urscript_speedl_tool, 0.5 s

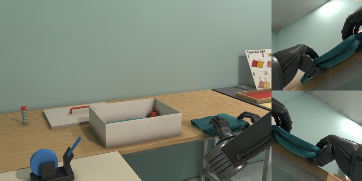R 475 464 1226, -60 33 73, -13 -94 31, 32, tips 13 16 105, 17 60 105, 4 61 105, -11 60 102, -23 62 92. L 360 464 1176, -13 33 94, 14 94 -31, 33, tips 13 -16 105, 17 -61 106, 4 -61 105, -11 -61 102, -23 -62 92. Base. Camera 492, 0 25 97, 100 0 0

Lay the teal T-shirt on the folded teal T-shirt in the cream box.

speedl(in_tool([0.000, -0.008, 0.001, 0.00, 0.00, 0.00]), a=5) # right
rq_move(206) # right
set_thumb([0.000, 0.019, -0.003]) # right
set_index([0.000, -0.012, -0.001]) # right
set_middle([0.000, -0.008, 0.000]) # right
set_ring([0.000, -0.017, 0.000]) # right
set_little([0.000, -0.017, 0.000]) # right
speedl(in_tool([0.001, 0.007, 0.002, 0.00, 0.00, 0.00]), a=5) # left
rq_move(202) # left
set_thumb([0.000, -0.017, -0.003]) # left
set_index([0.000, 0.014, -0.002]) # left
set_middle([0.000, 0.008, -0.002]) # left
set_ring([0.000, 0.016, 0.000]) # left
set_little([0.000, 0.019, 0.000]) # left
set_base([0.000, 0.000, 0.000])
